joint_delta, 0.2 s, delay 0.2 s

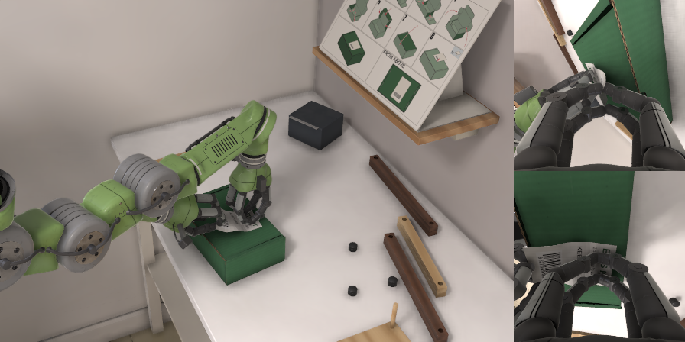R joints -17 62 18 15 45 -124 61, 660 -11 87, -8 0 -100, 100 -1 -8, 0, tips 18 -6 144, 18 3 144, -18 3 144, -18 -6 144. L joints -37 -14 44 89 -9 -85 33, 583 -8 115, 85 3 -53, -49 44 -76, 0, tips 18 10 141, 18 -2 139, -18 3 136, -18 15 141. Torso joints 681. Base. Camera 25 -1073 1125, 43 68 -59, 85 -53 0

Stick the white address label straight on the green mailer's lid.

R499508479505494507473500t500529482i500462471m500463471r500539471 L496506499494499498504500t500497501i500506499m500501502r500489498 B500500500
